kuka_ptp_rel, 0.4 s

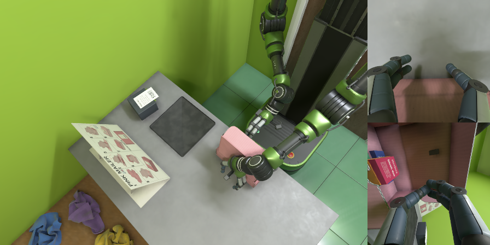R joints -46 -15 97 -45 -53 66, 495 -34 148, 100 -3 0, 0 0 100, 0, tips 0 -5 143, 12 4 144, -12 3 144. L joints -12 30 50 45 -66 75, 680 15 70, 30 -7 -95, -13 -99 3, 70, tips 0 44 146, 12 -42 146, -12 -43 146. Torso joints 757. Base. Camera 948 182 1304, -24 -37 -90, -68 72 -12

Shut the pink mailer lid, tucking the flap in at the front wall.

R: PTP_REL {A1 0.15, A2 0.05, A3 -0.09, A4 0.09, A5 0.12, A6 -0.11}
R: SET_thumb({thumb_x 0.0, thumb_y 1.9, thumb_z -0.3})
R: SET_index({index_x 0.0, index_y -1.7, index_z 0.2})
R: SET_middle({middle_x 0.0, middle_y -0.9, middle_z -0.3})
L: PTP_REL {A1 -0.13, A2 -0.63, A3 0.78, A4 -0.09, A5 -0.04, A6 0.25}
L: GRIP(69.7)
